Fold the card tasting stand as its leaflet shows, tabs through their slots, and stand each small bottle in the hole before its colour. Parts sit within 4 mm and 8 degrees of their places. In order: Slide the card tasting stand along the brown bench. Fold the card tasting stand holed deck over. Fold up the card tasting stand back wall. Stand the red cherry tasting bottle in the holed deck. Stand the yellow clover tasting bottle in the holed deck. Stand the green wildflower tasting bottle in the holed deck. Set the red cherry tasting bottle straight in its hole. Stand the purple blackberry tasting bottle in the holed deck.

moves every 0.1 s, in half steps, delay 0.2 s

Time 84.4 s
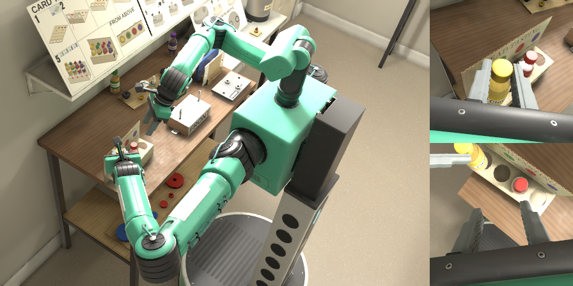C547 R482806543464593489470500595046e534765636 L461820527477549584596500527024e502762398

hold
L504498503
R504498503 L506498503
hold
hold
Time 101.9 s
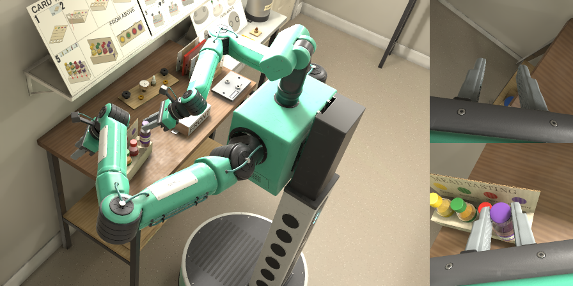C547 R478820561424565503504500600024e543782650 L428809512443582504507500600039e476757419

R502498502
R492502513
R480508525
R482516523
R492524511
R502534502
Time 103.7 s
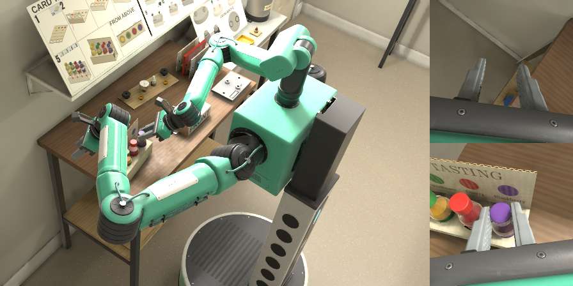C547 R474839565424564503504500600036e546793651 L428809512443582504507500600039e476757419

hold
R508494499
R526474500
R549450500
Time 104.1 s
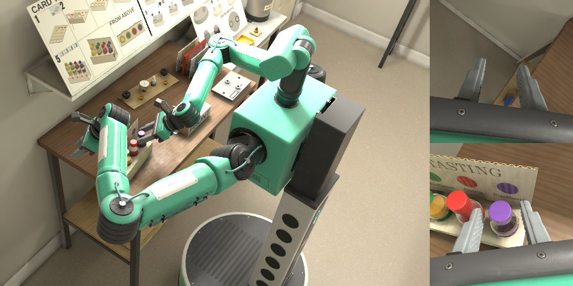C547 R474839565424565503504500600046e546793651 L428809512443582504507500600039e476757419

R563432513500498490500e515450531
R566426530500494478500
R560424551501492468500
R550428561502490466500
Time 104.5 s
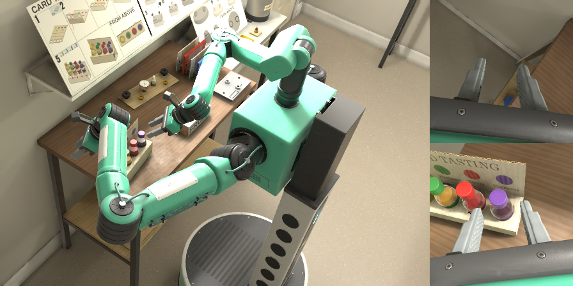C547 R486827567428570502502500600046e549784656 L428809512443582504507500600039e476757419

R531450544500494476500
R515478519
hold
hold
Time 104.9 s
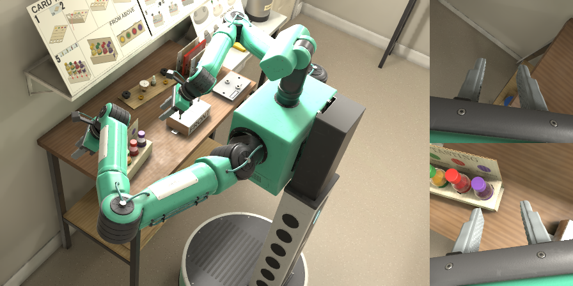C547 R493818576441581499497499600046e556774664 L428809512443582504507500600039e476757419

hold
hold
hold
R502498500
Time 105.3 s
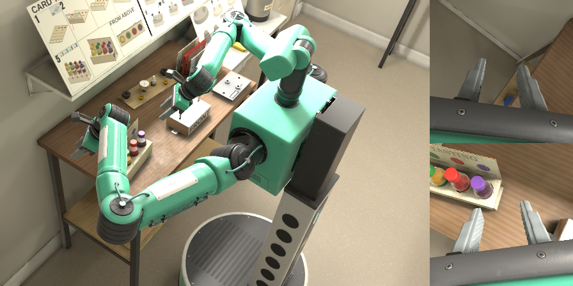C547 R492818576441581499498499600046e556774664 L428809512443582504507500600039e476757419

hold
hold
hold
hold
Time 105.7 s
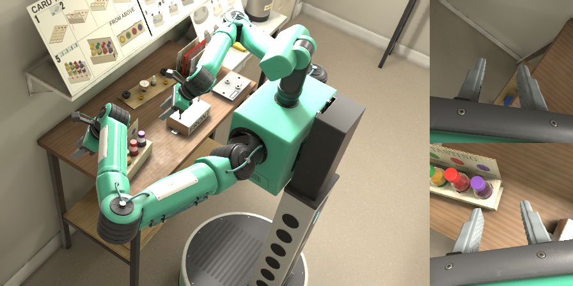C547 R492818576441581499498499600046e556774664 L428809512443582504507500600039e476757419

hold
hold
hold
hold
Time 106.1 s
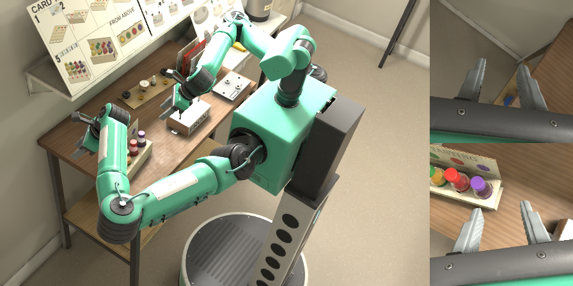C547 R492818576441581499498499600046e556774664 L428809512443582504507500600039e476757419

done
